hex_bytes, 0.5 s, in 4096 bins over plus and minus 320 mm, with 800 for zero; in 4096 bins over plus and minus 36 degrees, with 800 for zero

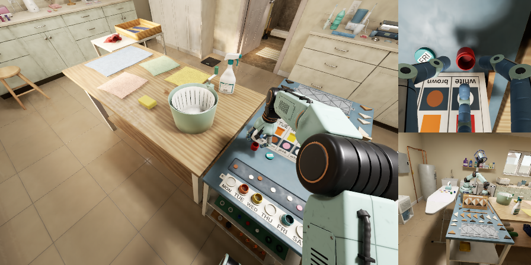R 285 594 439, -1 100 -1, -36 0 93, 47, tips 0 -31 146, 27 15 146, -28 16 146. Base. Camera 665, 0 77 64, 100 0 0

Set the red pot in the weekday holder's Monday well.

7EE81F8C4800800800B0A80080B8007F07F68008077FF801800800800
